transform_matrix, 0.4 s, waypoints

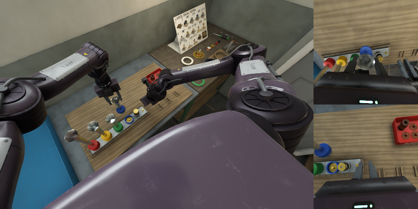R 470 -204 131, 46 6 -88, 14 -99 0, 16. L 534 -39 186, -20 -2 -98, -12 -99 4, 51. Camera 113 -41 752, 41 -27 -87, -55 -83 0
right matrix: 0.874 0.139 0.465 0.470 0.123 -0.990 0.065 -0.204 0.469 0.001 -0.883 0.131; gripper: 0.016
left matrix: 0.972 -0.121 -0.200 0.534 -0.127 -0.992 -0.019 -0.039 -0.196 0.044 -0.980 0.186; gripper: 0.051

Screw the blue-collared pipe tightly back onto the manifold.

right matrix: 0.914 0.139 0.380 0.507 0.129 -0.990 0.053 -0.270 0.384 0.000 -0.923 0.141
left matrix: 0.971 -0.116 -0.208 0.509 -0.124 -0.992 -0.028 -0.050 -0.203 0.053 -0.978 0.179; gripper: 0.041
